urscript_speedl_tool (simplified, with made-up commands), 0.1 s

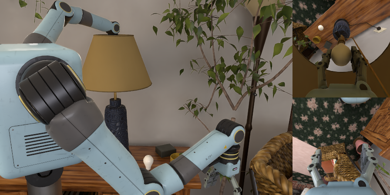R 257 533 708, 0 100 0, -47 0 88, 104. L -180 232 1438, 3 100 2, -80 1 60, 55. Camera 812, 0 27 96, 100 -1 0

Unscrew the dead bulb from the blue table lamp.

right: speedl(in_tool([0.000, 0.000, 0.000, 0.00, 0.00, 0.00]), a=5)
right: rq_move(0)
left: speedl(in_tool([-0.002, -0.002, -0.002, 0.03, -0.02, 0.11]), a=5)
left: rq_move(127)
